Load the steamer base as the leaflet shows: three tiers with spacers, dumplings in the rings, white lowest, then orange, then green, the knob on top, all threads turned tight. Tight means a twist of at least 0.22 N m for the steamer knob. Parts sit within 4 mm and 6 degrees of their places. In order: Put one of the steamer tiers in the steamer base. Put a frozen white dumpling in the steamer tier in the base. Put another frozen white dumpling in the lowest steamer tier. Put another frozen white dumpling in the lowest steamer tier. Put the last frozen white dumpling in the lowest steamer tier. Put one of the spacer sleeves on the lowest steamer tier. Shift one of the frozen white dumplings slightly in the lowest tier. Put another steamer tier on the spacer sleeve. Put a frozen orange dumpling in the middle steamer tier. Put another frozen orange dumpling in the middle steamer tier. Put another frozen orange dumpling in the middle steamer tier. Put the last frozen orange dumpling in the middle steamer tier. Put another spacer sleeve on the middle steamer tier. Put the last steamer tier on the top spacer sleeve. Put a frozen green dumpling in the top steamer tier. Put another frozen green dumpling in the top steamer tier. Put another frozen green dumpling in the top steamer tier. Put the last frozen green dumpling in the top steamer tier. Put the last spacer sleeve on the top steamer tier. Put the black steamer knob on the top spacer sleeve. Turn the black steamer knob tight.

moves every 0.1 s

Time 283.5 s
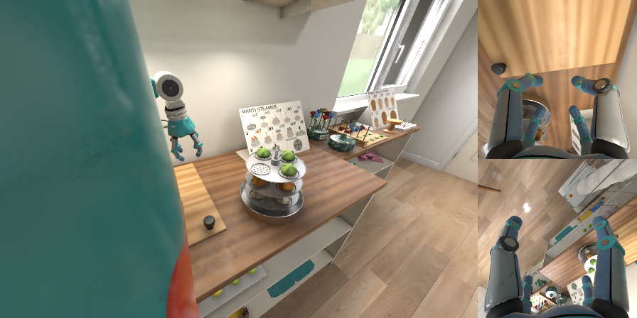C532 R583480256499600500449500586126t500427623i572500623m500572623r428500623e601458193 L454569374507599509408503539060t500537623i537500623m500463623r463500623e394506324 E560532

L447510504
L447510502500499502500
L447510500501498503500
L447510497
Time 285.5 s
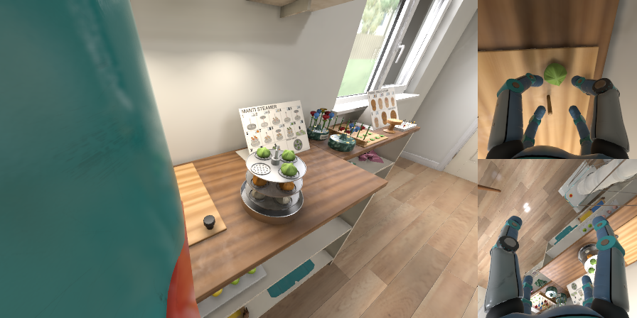C532 R583480256500600500449500586126t500427623i572500623m500572623r428500623e601458193 L350598350493599515405489529060t500537623i537500623m500463623r463500623e383513283 E560532

L493505500500500501500
L498501500
hold
hold
hold
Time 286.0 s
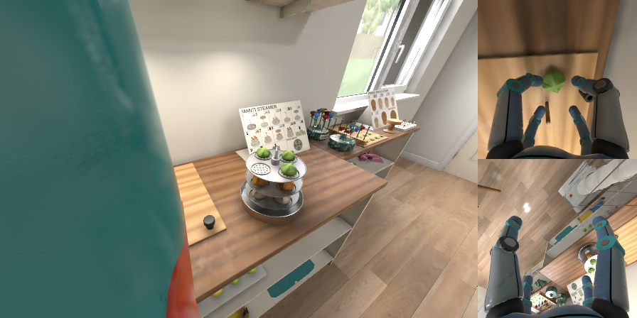C532 R583480256500600500449500586126t500427623i572500623m500572623r428500623e601458193 L348599350492599515405488529060t500537623i537500623m500463623r463500623e384514285 E560532

hold
hold
L500499500
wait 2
L499509501t500501500i501500500m500499500r498500500
L498518501
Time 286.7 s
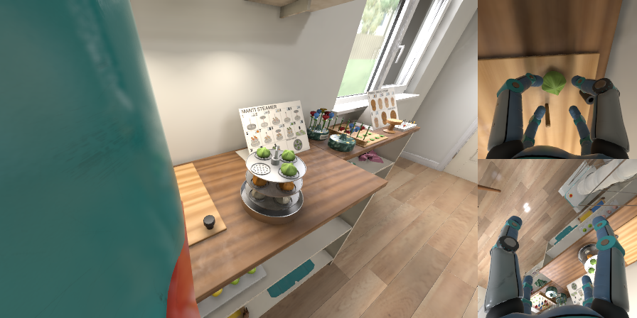C532 R583480256500600500449500586126t500427623i572500623m500572623r428500623e601458194 L348602350492599515405488529061t500537623i537500623m500463623r463500623e385514286 E560532

L499521501
L499519501t500501500m500499500
L499517500
L500514500
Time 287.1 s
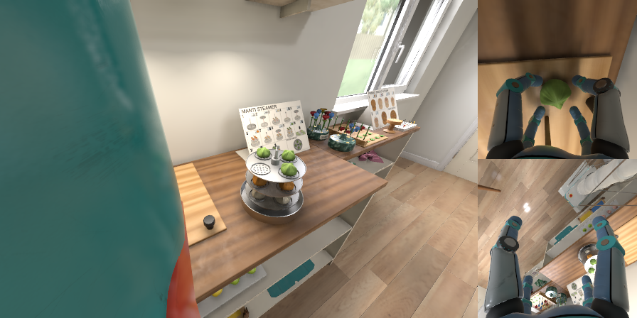C532 R583480256500600500449500586126t500427623i572500623m500572623r428500623e601458193 L348610350492599515405488529063t500538623i538500623m500462623r462500623e388519292 E560532

L500508500
hold
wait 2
Lt500495500i496500500m500505500r505500500
hold
